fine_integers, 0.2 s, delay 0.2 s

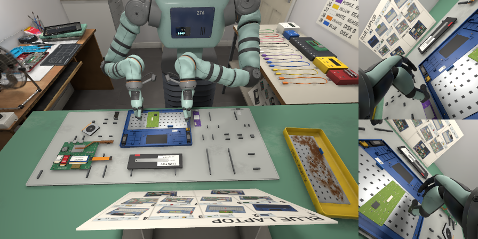R 422 -225 61, 3 0 -100, 100 3 3, 13, tips 14 22 90, 15 57 91, 5 37 60. L 442 -36 76, 0 0 -100, -100 -7 0, 28, tips 13 -12 91, 13 -67 92, 5 -37 63. Base. Camera 928 -59 581, -68 -1 -73, 1 100 -1
42198,-22523,6135,21799,22388,356,1278,1437,2160,9023,1477,5709,9130,538,3687,6011,44223,-3570,7607,23015,-21373,-12,2761,1337,-1165,9121,1297,-6693,9153,508,-3678,6278,0,0,0

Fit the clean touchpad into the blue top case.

45551,-30227,7539,21866,22501,102,1293,1423,2163,9021,1397,5690,9131,539,3664,6129,41860,-12062,5683,22805,-21852,164,1856,1337,-1665,9021,1368,-5754,9133,509,-3688,6278,-3,3,1
